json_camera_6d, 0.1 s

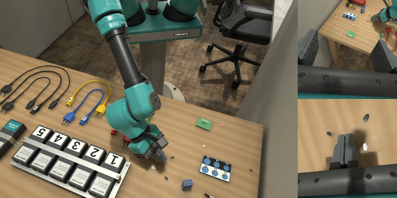R 34 184 708, 55 76 35, -54 65 -53, 0. L 238 -301 750, 0 92 -38, -99 4 10, 94. Camera 686, 0 -64 -77
{"right": {"position": [0.034, 0.184, 0.708], "rotation": [0.632, -0.102, -0.768, -0.545, 0.647, -0.534], "gripper": 0.000}, "left": {"position": [0.238, -0.301, 0.750], "rotation": [-0.103, -0.378, -0.920, -0.995, 0.040, 0.095], "gripper": 0.094}}

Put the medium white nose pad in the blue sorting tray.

{"right": {"position": [0.041, 0.183, 0.703], "rotation": [0.632, -0.102, -0.768, -0.545, 0.646, -0.534], "gripper": 0.003}, "left": {"position": [0.238, -0.301, 0.750], "rotation": [-0.103, -0.378, -0.920, -0.995, 0.040, 0.095], "gripper": 0.094}}
